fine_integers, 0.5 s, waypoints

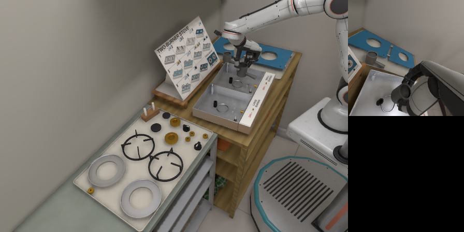R 575 66 138, 1 0 -100, 3 -100 0, 46, tips 21 32 176, 34 100 178, 9 99 178, -14 60 80, -31 59 73. Base. Camera -181 983 942, 61 -36 -71, -58 -81 -8
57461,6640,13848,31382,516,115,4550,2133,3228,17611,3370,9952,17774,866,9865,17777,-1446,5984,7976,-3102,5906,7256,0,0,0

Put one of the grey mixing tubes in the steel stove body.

58017,8684,10568,31166,-3923,-151,3099,2264,4970,17243,3259,9090,17596,853,9059,17463,-1477,6027,7939,-3039,5899,7250,-14,8,0
